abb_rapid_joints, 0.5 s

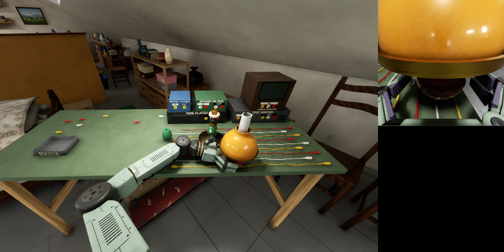R joints -52 73 94 100 26 54 85, 673 -240 824, -22 -97 -14, -98 22 0, 120. Torso joints 562. Base. Camera 244 -5 1308, 81 -5 -58, -6 -100 0
MoveAbsJ [-51.7,73.4,94.2,100.3,26.1,53.6,85.2], vmax, fine, tool0;
g_MoveTo 119.8;
Set_torso [561.8];
Set_base [0.0,0.0,0.0];

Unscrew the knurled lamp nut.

MoveAbsJ [-57.4,75.1,92.6,95.8,23.7,64.2,87.1], vmax, fine, tool0;
Set_base [-0.1,-0.2,0.0];
